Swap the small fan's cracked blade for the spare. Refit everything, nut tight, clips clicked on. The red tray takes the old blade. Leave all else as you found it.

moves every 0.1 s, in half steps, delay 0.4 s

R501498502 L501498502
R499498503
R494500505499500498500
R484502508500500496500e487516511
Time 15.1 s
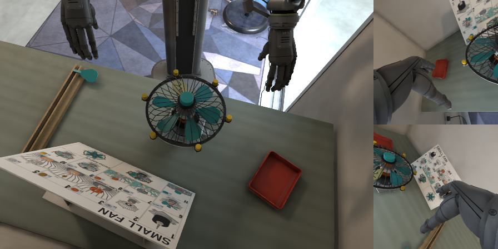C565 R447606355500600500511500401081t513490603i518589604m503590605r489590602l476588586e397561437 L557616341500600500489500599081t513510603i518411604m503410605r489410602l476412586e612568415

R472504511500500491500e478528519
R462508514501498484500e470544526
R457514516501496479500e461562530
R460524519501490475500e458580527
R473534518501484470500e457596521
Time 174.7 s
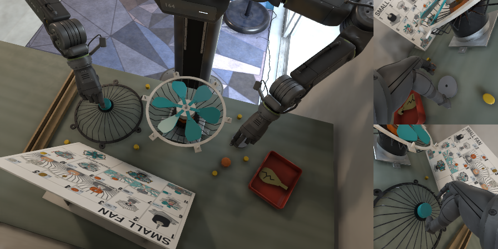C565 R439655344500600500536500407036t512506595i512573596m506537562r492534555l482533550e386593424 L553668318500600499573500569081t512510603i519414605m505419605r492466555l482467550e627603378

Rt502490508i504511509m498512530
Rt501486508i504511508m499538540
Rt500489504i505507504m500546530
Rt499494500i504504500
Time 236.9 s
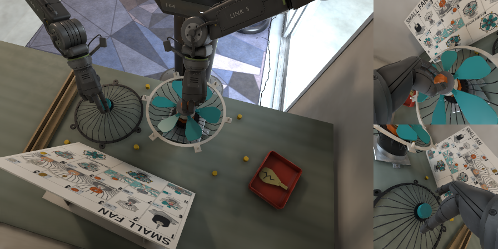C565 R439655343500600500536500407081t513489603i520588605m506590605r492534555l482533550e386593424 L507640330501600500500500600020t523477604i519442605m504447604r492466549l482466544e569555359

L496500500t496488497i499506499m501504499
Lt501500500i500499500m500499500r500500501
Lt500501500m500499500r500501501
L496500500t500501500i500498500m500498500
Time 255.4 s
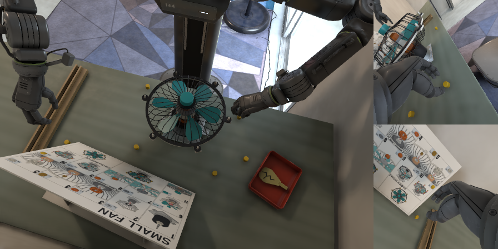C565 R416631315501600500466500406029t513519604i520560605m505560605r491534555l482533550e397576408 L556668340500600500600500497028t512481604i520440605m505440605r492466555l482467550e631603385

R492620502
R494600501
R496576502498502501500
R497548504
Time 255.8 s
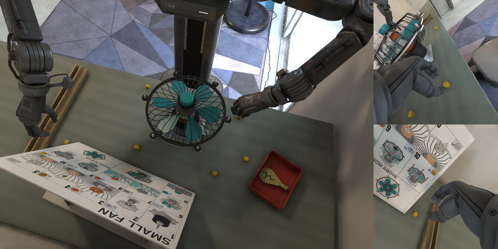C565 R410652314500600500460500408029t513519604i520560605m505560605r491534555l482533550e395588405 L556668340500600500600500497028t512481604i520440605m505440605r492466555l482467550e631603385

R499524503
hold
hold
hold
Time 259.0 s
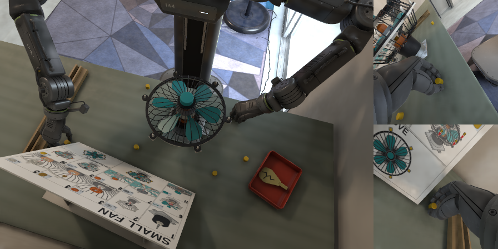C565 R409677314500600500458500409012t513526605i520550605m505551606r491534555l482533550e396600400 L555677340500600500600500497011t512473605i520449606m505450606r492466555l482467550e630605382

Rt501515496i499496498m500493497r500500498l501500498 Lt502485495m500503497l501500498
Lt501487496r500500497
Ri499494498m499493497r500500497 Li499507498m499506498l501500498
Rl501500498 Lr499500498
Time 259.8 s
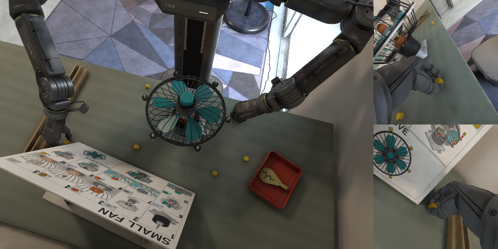C565 R409677314500600500458500409008t513528605i520548605m505549605r492534553l482533548e396600400 L555677340500600500600500497007t512471604i521451606m505452605r492466552l483467547e630605382

R501490502r500500498l500500498 L499490503
R501472502r500501498 L499472503r500499498l500499498
R501444502 L499446503
R504414503500498500500 L499416503
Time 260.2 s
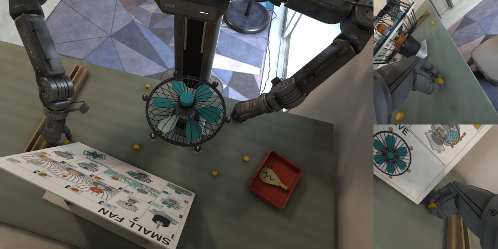C565 R409677314500600500458500409007t513528605i521547606m505548605r492533550l482533545e396600400 L555677340500600500600500497007t512471604i521451606m505452605r492466550l482467545e630605382

R504390505e495448518 L497392504500502500500
R508372503500496500500i498493497r500501499l500501499e497440521 L495374504500504500500t501487496i498507497r500499499l500499499
R512364501500494500500t502514495e501440520 L485370510500510500500t502486496i498508497m500507497
R516360501500490500500t502516494i498492497m499492497e502444519 L465374519500522500500t502484494i497509496
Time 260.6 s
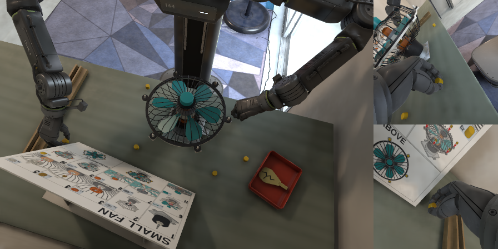C565 R409670313500600499459499409007t513528605i521547606m505548605r492534549l482533544e396597402 L555670340500600500600500497007t512471604i521451606m505452605r492465548l482466544e631604384

R542380500502478499500t502517493m499492496r500501499l500501499 L440386531500538500500t502483494m500508496r500499499l500499500
R576412497502458499500t502517494 L418402542500554500500
R610448493500442500500i497491496m500491496 L404430551502564499500
R629474491500430500500 L401460552502566499500
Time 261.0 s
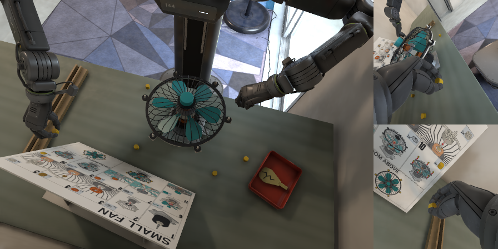C565 R410648314500600499461499408007t513528605i521547605m505548606r492535548l482534543e395587406 L553649341500600500600500493007t512471604i520452605m505452605r492464547l482465543e631602385

R640488490500426500500e527496460 L410486548502560499500
R642492491500424500500e533500453 L430502538501546502500
R644494490499424498500e538504446 L453508527501530502500
R644494490499424498500 L477506516501516502500
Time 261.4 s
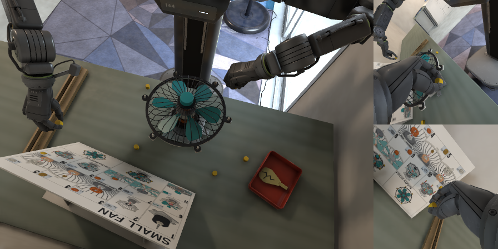C565 R425637312500600500488500401007t514528604i520548605m505548606r492536547l482535542e397583404 L539636348501600500592499461007t512471604i520451605m505452605r492464547l481465543e623594373

R644496490499424498500
R644496490499424498500
R640498490499426498500
R630502493499432498500e566528435
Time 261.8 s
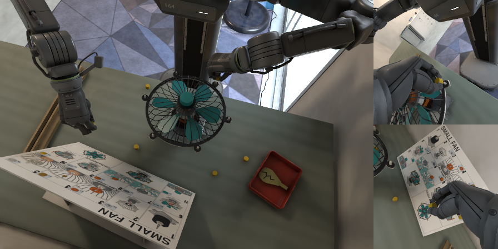C565 R449635310499600500531500405007t514528604i520548605m505548606r492536547l482535542e403583397 L529637353501600500582499442007t512471604i520451605m505452605r492464547l481465543e615591364

R608506494499442498500
R581508497499456498500
R551508500499472498500
R527506500
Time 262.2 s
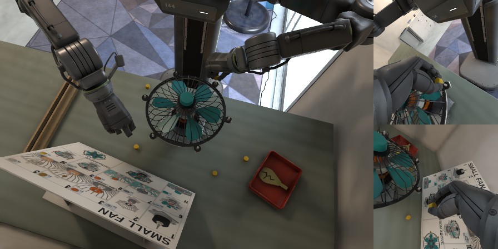C565 R472635309499600500568500426007t514528604i520548605m505548606r492536547l482535542e412588386 L529637353501600500581499441007t512471604i520451605m505452605r492464547l481465543e615591364

Rt500517494m500492496
R502500504500498500500
hold
hold
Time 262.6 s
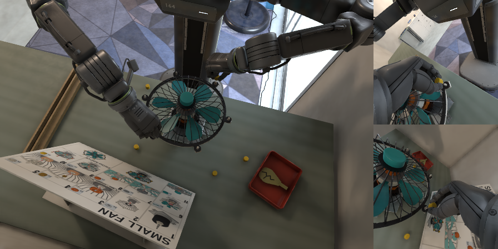C565 R483637308500600500581500441007t514528604i520548605m505548606r492536547l482535542e419591380 L529637353501600500581499441007t512471604i520451605m505452605r492464547l481465543e615591364

hold
hold
hold
hold
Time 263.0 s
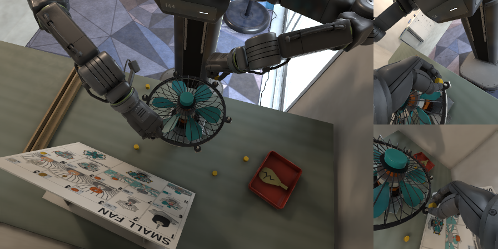C565 R483637308500600500582500442007t513528604i520548605m506548606r492536547l482535542e419591380 L529637353501600500581499441007t512471604i520451605m505452605r492464547l481465543e615591364

R498502501 L499502503
R498506501 L499506503
R498510501t503517494i499492497m499491496 L501510502
R498512501 L501512502
R496514502 L501514502
R496512502 L502512504e500498500
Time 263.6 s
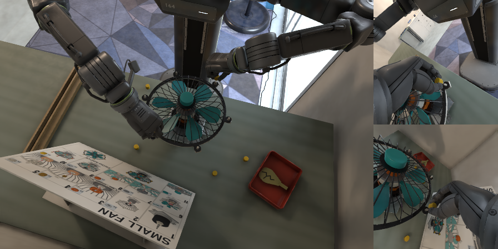C565 R483637308500600500582500442007t512528604i520548605m506548606r492536547l482535542e419591380 L529637353501600500581499441007t512471604i520451605m505452605r492464547l481465543e615591364

R499508503 L501510502
R499506503 L499508503
R499506503 L499506503
R499506503 L499506503
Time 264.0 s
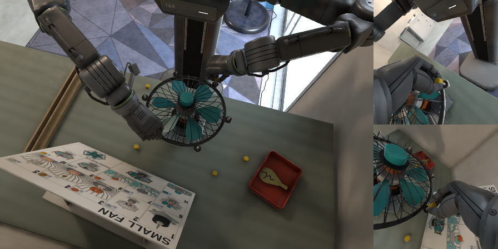C565 R483640308500600500582500442007t513528604i520547605m506548606r492536547l482535542e419593380 L529640353501600500581499441007t512471604i520451605m505452605r492464547l481465543e615592364

R499506503 L499506503
R499506503 L499506503
R499508503 L499506503
R499508503 L499508503
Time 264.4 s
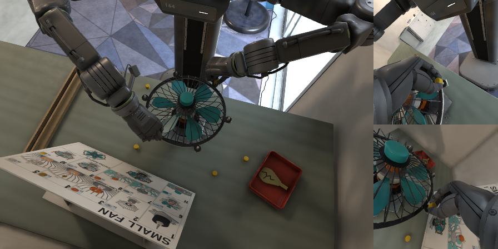C565 R483641308500600500582500442007t513528604i520547605m506548606r492536547l482535542e419593379 L530641353501600500581499441007t512471604i520451605m505452605r492464547l481465543e615592364

R499508503 L499508503t501484494i499509497
R499506503 L499506503
hold
Li498508497
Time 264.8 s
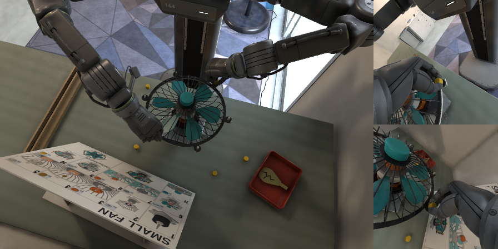C565 R483642308500600500582500442007t513528604i520547605m506548606r492536547l482535542e419594379 L530642353501600500581499441007t512471604i520451605m505452605r492464547l481465543e615592363

L499500503t501489496i498506498m500506497
hold
hold
Rt501511496i498495498m499494497 Lt501492498i499504499m500504499
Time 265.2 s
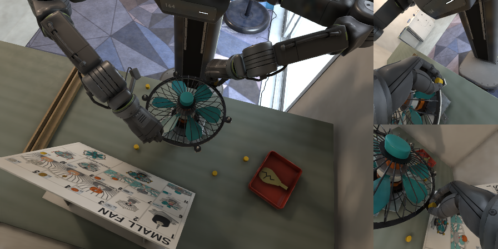C565 R483643308500600500582500442007t513528604i520547605m506548606r492536547l482535542e419594379 L530643353501600500581499441006t512471604i521452605m505452605r492464547l481465543e615592363

Rt500503499i500499499m500499499 Lt500498500i500501500m500501500
Rt500499500i500501500m500501500 Lt500501500i500499500m500499500
Rt500499500i500501500m500502500 Lt500501500i500499500m500499500
Rt500498500i500502500m500502500 Lt500501500i500498500m500498500
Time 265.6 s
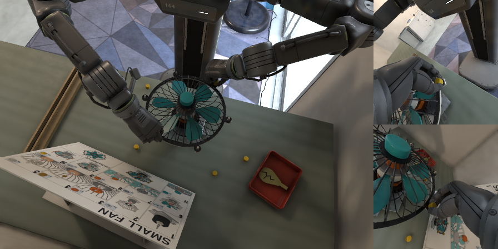C565 R483643308500600500582500442007t513528604i520548605m506548606r492536547l482535542e419594379 L530643353501600500581499441007t512472604i520451606m505452605r492464547l481465543e615592363

Rt500498500i500502500m500502500 Lt500502500i500497500m500497500
Rt500495500i500507500m500507500r500500501l500500501 Lt500505499i500493499m500493499r500500501l500500501
Rt500496500r500497503l501498504 Lt501504500r500500503l501502504
Rt500498500i499504500m500504499r500498505l500499503 Lt501502500i500497500m500496500r500501503l500501503
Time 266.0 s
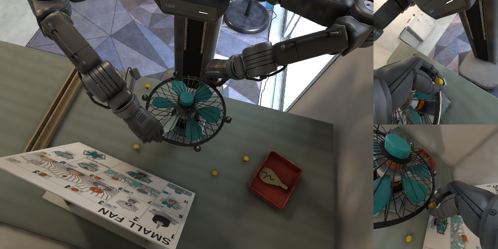C565 R483643308500600500582500442011t513526605i521550605m506550606r492536547l482535542e419594379 L530643353501600500581499441011t512474605i520450606m505450606r492464547l481465543e615592363

Rr500499503l501498505 Lr500502506l501502504
R499496503r500500502 L499496503l500500503
R499492503504500500500r500500502l500499503 L499492503502500495500r500500503
R500488500510500497500 L497488504505500491500r500500502l500500501
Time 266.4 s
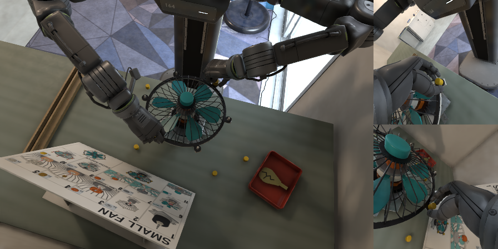C565 R483643308500600500582500442022t513522605i520556605m506557606r492534550l482534545e419594379 L530643353501600500581499441021t512478604i520444605m505444605r492464549l482466546e615592363

R500484500513500498500r500500502l500500501 L496486502506500488500l500500501
R500486500512500497500r500500502l500500501 L496486502505500491500
R499490503 L498490501504500494500r500501501
Rr500500502 L499494503l501501501
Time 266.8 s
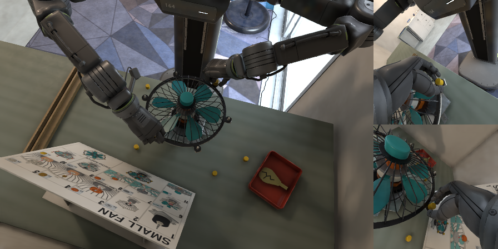C565 R483642308500600502582501442021t513522605i520556605m506556605r492534553l482533549e419594379 L530642353503600501581498441021t512478604i520444606m505444605r492465554l482466549e614592363

hold
Rt499504500i500497500m500497500 Lt500496500i500505500m500504500
R499498503t499505500i500496500m500496500 Lt500495500i500506500m500505500
Rt500505500i500495500m500496500 Lt500495500i500506500m500506500
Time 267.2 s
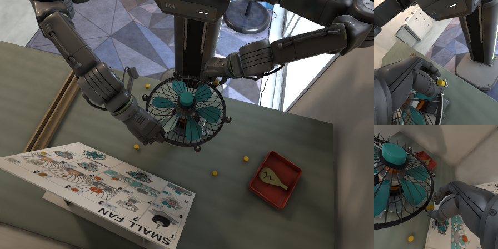C565 R483641307501600507582503442021t513522605i520556605m506556605r492534555l482533550e421594378 L529641353507600504581496441021t512478604i520444606m505444605r492466555l482466549e612591361

Rt500505500i500495500m500496500 Lt500495500i500506500m500506500
Rt500505500i500495500m500496500 Lt500496500i500506500m500506500
Rt500505500i500495500m500496500 Lt500495500i500507500m500506500
Rt500500499i500495500m500495500 Lt501495498i499504498m500503498
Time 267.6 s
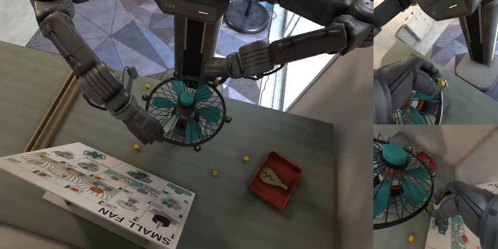C565 R483641308502600507582503442014t512526605i520552605m506553605r492534556l482533550e421594378 L529641353507600504581496441012t512473604i520449606m505448606r492467556l482467550e612590361

Ri500494500m499500500 Lt501492497i498504497m500503497r500499498l500500499
Rt500503499i500497500m499499500 Lt501490497i498505498m500506497r500500498l500500498
Rt501510498i499497498m499497498r500500499l501500499 Li499505499r500500498
Rt501511498i499498498r500500498l501501498 Lt501491498m499507498r500500498l500500498
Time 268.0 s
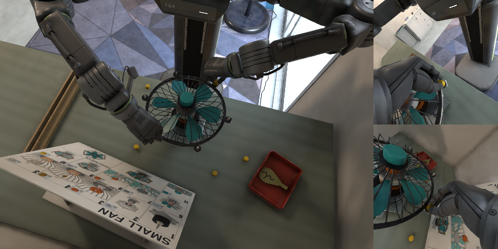C565 R483640308502600507582503442006t513530605i520547606m506549605r492534556l482533550e421594378 L529641353507600504581496441004t513471605i521455606m505453606r492467556l482467550e612590361

R499502503t501509497i499498498m500496498r500500497 L501504502t501490497i499505498r500500498
R500506500t501509497i499497499l500500498 L501508502t501488496m499508497l500499498
R501510502t501510496i499496498m500495498r500500498l500500498 L501510502t501487495i499505498r500499498
R501512502t501511495i499495498m500494497r500500498 L501514502
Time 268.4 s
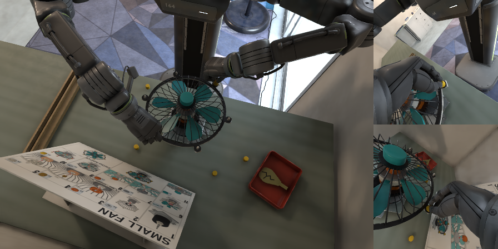C565 R483640308502600507582503442000t513533604i520544605m505548605r492534555l482533549e421594378 L529640353507600504581496441000t513468604i520458605m506453606r492466553l482467548e612590361

R500516500t501513495r500500498l500500498 L500516500t502485494i498506498m499509496r500499498l500499499
R498518501t502514495i499494498m500493497r500500498 L500520500t502484493i498506497m499509495l500499498
R498522501t502515495r500500498l500501498 L502522499t503482493m499510495r499499498
Rt502516493i498494497m500492496 L502524499
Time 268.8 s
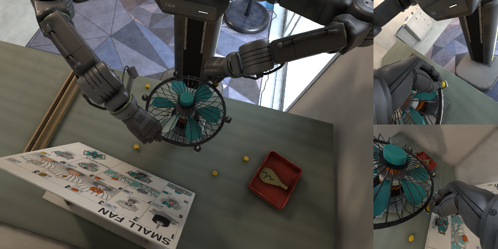C565 R483641308502600507582503442000t513534604i520544605m505549605r492534552l482533546e421595378 L529641353507600503581496441000t512468604i520459605m506453606r492466551l482466546e612590361

R499522498t502517493i498494497m500491496r499501499 L502522499t503480492i498507497m500510495l500500499
R500522500t503518492i498493497r499501499l500501499 Lt504478491m500511495r500499499
Rt503519491m499490495
R500522500t503520491i497492497r500501499
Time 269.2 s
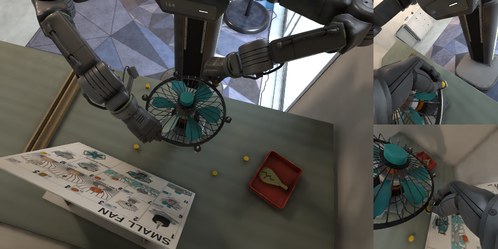C565 R483641308502600506582502442000t512534604i520544605m505549605r492533550l482534544e421595378 L529641354507600503581496441000t511469604i520459604m505454605r491465549l482465544e612591361

hold
Ri498492496r500501499l500500499 Lt503477490i497507497m497512494r500500499l500500499
R497516499496500502500t503515493i499495497m500493496l501500500 L504516498500500504500t503482493i498503498m497508495r500501500l501500500
R498508501488500503500t502501498i500505500m501501499r500500503l500500501e486486511 L506508499494500512500t502496498i500493501m499499498r500500501l500500501
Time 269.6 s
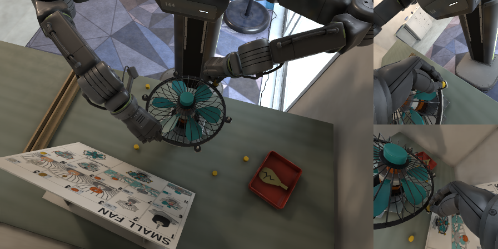C565 R483641308502600506582502442000t512534604i520544604m505549605r491534549l482535544e421595378 L529641354507600503581496441000t512469604i520460604m507454606r491464548l482465544e612591361

R498498501487500504500t501488500i501513501m501509500r500498504l500499504e486482511 L504498498494500514500t502509500i502485501m500489500r500501504l501501505
R498486501t501484501i502515501m501511500r500499506l501498506 L504488498t502513500i500484501m500487500r500502507l500501504
R495472503495502503500t501482502i501515501m501511501l501498505 L501472497498498505500t501517501i500480501m500487501
R486462507498504501500i499506500m500505500r500500503l500499503 L503458496499492503500t500511501i499489500m500494500l500500501
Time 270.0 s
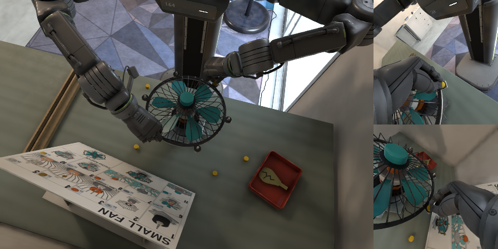C565 R483641308501600504582501442000t512534603i520545604m504549605r492535548l482535543e420595378 L529641354505600502581497441000t511468604i520459604m505453605r492464548l482465544e613591362

R461466512497512499500t500497500m500501500r500500502 L513450480500474500500t500503500i500496500l500500501
R434480514499520498500i499499500m500499500l500500501 L525448455500452500500t500499500i500501500m500501500l500500501
R418518515500524500500 L538458426500430500500l500500501e532494538
R422558513500522500500e454518533 L546474407500414500500l500500501e536500543
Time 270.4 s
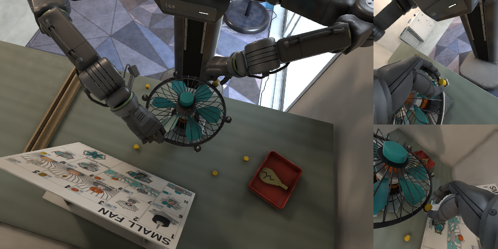C565 R482638307500600500581500441031t513518604i521561605m506561605r492534554l482533549e419592380 L530638352501600500582500443030t513482604i520439605m505439605r492466555l482467548e615591364

R443596510500516500500e468534520 L552496397497404499500e533508540
R465616506e483548506 L557512393497400499500e527514533
R482622504500504500500e496554495 L557528393497398499500e521518525
R491614504500502500500 L558538394498398501500e516516519
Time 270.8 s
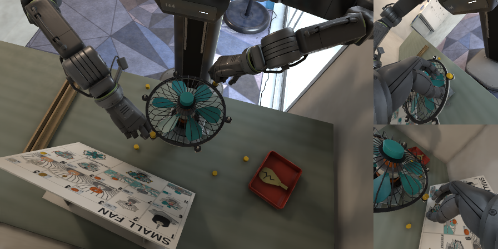C565 R471639309500600500574500432029t513518604i520560605m505560605r492534556l482533550e411591386 L535631342501600501596500473029t513481604i520440605m505440605r492466555l482467549e620590370

R493594503 L553560403498406501500e510512511
R495570504 L546584416497418499500e502514499
R497544504 L540604427497430499500
L535616434497436499500
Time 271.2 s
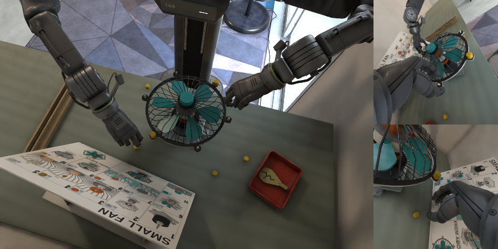C565 R466658310500600500571500430029t513518604i520560605m505560605r492534556l482533550e409599386 L544634324501600501595499530028t513481604i520440605m505440605r492466555l482467549e625593375

L531616441497442499500
L528610447497448499500
L522590458497458499500
L517568470497468499500
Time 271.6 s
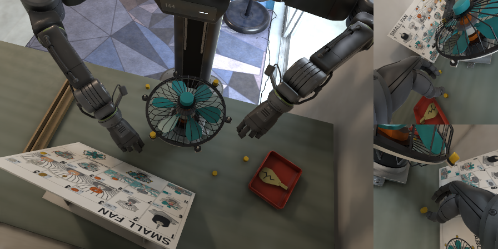C565 R466668310500600500571500429029t513518604i520560605m505560605r492534556l482533550e409604386 L552649311500600501574499568028t513481604i520440605m505440605r492466555l482467549e625596374

L511542481497480499500
hold
hold
hold
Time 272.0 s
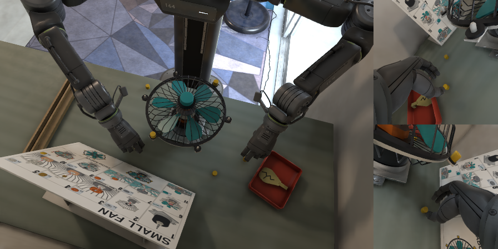C565 R466668310500600500571500429029t513518604i520560605m505560605r492534556l482533550e409604386 L556665302500600501553499585028t513481604i520440605m505440605r492466555l482467549e622599370

hold
hold
R499500503
hold
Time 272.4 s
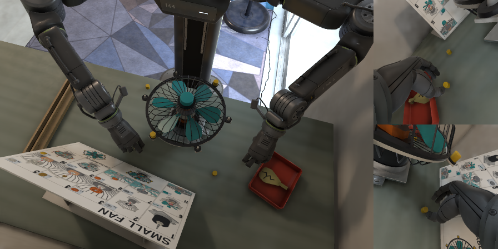C565 R466668310500600500571500429029t513518604i520560605m505560605r492534556l482533550e409604386 L557668301500600500550500587028t513481604i520440605m505440605r492466555l482467549e621600369

hold
R499512503 L499512503
R498524505 L498526501
R500536504 L500536500
R499538503 L500538500
R499536503 L501536502
R499530503 L499530503
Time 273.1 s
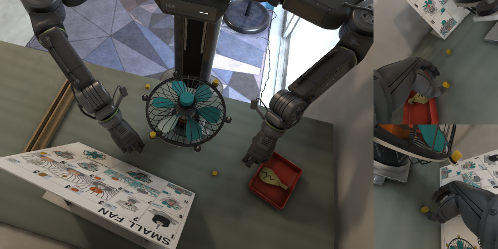C565 R466670310500600500571500429029t513518604i520560605m505560605r492534556l482533550e409605386 L557670301500600500550500587028t513481604i520440605m505440605r492466555l482467549e621600369

R499520503 L499520503
hold
L499502503
Rt500502500i500498500m500498500 Lt500498500i500502500m500503500l501501501
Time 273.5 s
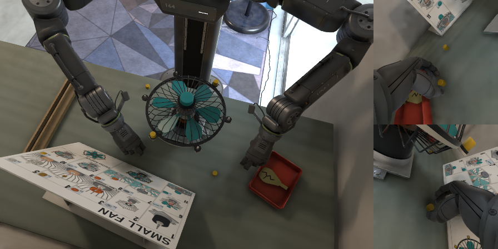C565 R466676310500600500571500429029t513518604i520560605m505560605r492534556l482533550e410608385 L557676301500600500550500587028t513481604i520440605m505440605r492466555l482467549e620602367

Rt500504500i500496500m500496500 Lt500496500i500504500m500505500
Rm500496500 Lm500505500
Rt500503500i500496500m500496500 Lt500496500i500504500m500505500
Rt500503500i500496500m500496500 Lt500497500i500504500m500505500
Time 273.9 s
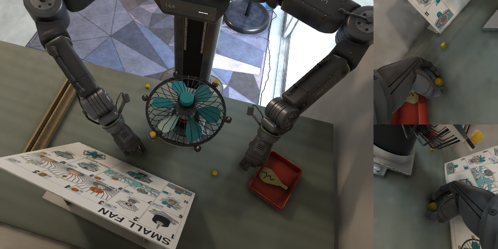C565 R466677310500600500571500429029t513518604i520560605m505559605r492534556l482533550e410609385 L557677301500600500550500587028t513481604i520440605m505441605r492466555l482467549e620603367

Ri500496500m500496500 Lt500497500i500504500m500505500
Rt499503500i500496500m500496500 Lt500497500i500504500m500505500
Rt499503500i500496500m500496500 Lt500497500i500504500m500505500
Rt500503500i500496500m500496500 Lt500496500i500504500m500506500
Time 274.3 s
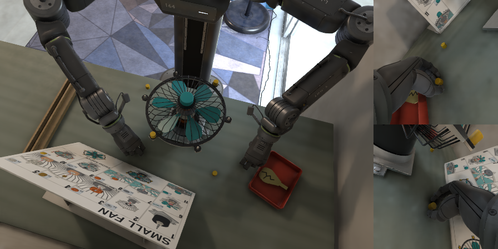C565 R466677310500600500571500429021t513522604i520555605m505555605r492534556l482533550e410609385 L557677301500600500550500587019t513477604i520445605m505446605r492466555l482467550e620603367

Rt500503500i500496500m500496500 Lt500501500i500505500m500501499
Rt500499500i500495500m500495500 Li500505500m500500499
Rt500501500i500499500m500499500 Lt500493498i500502499m500504498
Rt501507498i499498499m500498499r500500499l500500499 Lt501485496i499503498m499507497r500500498l500500498
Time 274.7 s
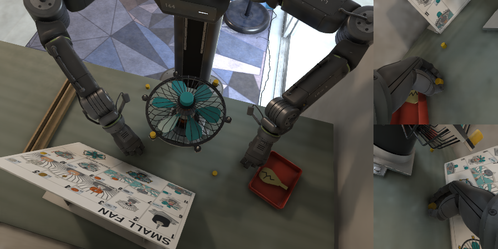C565 R466677310500600500571500429012t512525604i520550605m505550605r492534556l482533550e410609385 L557677301500600500550500587011t513474605i520450605m505452606r492466555l482467550e620603367

Rt502515496i499496498m499497498r500500497l500500498 Lt501488497i499501499m499505498
Rt502518494i499493497m499494496l501500498 Lt501488497i499503499m499506498r500500497l501500498
Rt501515495l501500498 Li499505498l501500498
Ri498491497m500493497r500500498l501500498 Lr500500498
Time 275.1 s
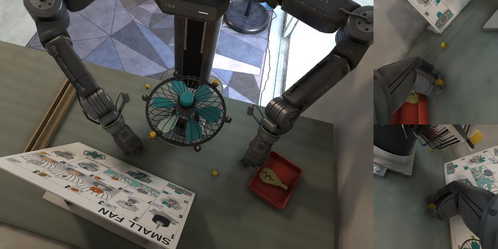C565 R466677310500600500571500429011t512525604i520548605m506548605r492534556l482533550e410609385 L557677301500600500550500587009t513474604i520452605m505454605r492466555l482467550e620603367

Rr500500498 Lt500490497m500507497r500500498l500500498
Rr500500498l500500498 Lr500500498l500500498
Rr500500498l500500498
Lm500506497r500500498l500499498
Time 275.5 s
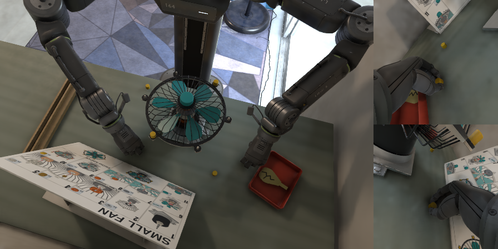C565 R466677310500600500571500429007t513528604i520549605m505547604r492534553l483533547e410609385 L557677301500600500550500587008t514473604i520451605m505454606r492467552l483467547e620603367

R499490503t501514495r500500498l500500498 L499490503
R499474503 L497476504
R500448504500502500500 L493454508t499489497r500499499l500499499
R501422506500504500500r500501499l500501499 L487432515500498500500
R502398508500506500500e491440509 L478412524
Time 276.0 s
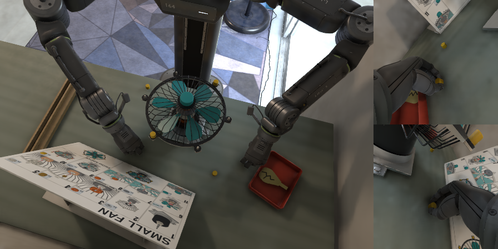C565 R466677310500600500571500429008t513528604i520549606m505547605r492534550l482533545e410609385 L557677301500600500550500587008t514473604i520451605m505454606r492467550l482467545e620603367

R501380511500506500500 L470398534500496500500
R502370513500508500500 L463392542t500488496m500507496r500499499l500499499
R502366514500508500500r500501499l500501499 L459388544500496500500t500487495i499505498
R508376530500522500500e492424524 L458388547t500485495i499506498m499508496
